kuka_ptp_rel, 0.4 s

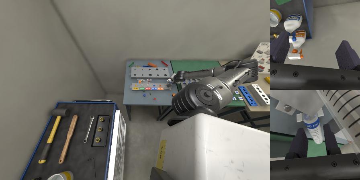R joints 97 135 -144 100 35 -31 114, 2 -696 37, 14 -40 -91, 93 -27 26, 34. L joints 15 107 6 113 114 -103 24, 338 487 523, 0 0 -100, 0 100 0, 94. Torso joints 496. Base. Head -71 60. Camera 182 -64 769, 16 -48 -86, -95 -32 0

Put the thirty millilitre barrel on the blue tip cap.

R: PTP_REL {A1 2.04, A2 -0.21, A3 -1.63, A4 -1.37, A5 -0.76, A6 0.13, A7 0.06}
R: GRIP(15.7)
